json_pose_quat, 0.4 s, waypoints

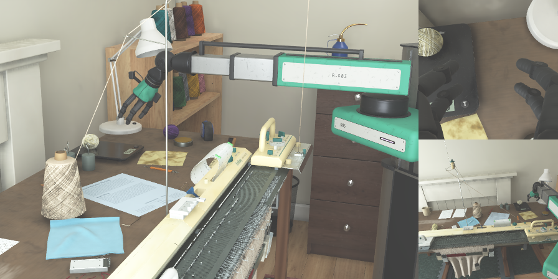R 625 -642 117, 35 -45 -82, -78 -63 1, 73, tips 18 -44 146, 18 44 147, -18 45 146, -18 -44 146. Camera 1356 1301 616, -46 -85 -27, -88 47 1
{"arm": {"position": [0.625, -0.642, 0.117], "rotation": [0.135, 0.862, -0.410, 0.265], "gripper": 0.073, "thumb": [0.018, -0.044, 0.146], "index": [0.018, 0.044, 0.147], "middle": [-0.018, 0.045, 0.146], "ring": [-0.018, -0.044, 0.146]}}

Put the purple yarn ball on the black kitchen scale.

{"arm": {"position": [0.473, -0.670, 0.113], "rotation": [0.159, 0.828, -0.485, 0.231], "thumb": [0.018, -0.045, 0.146]}}
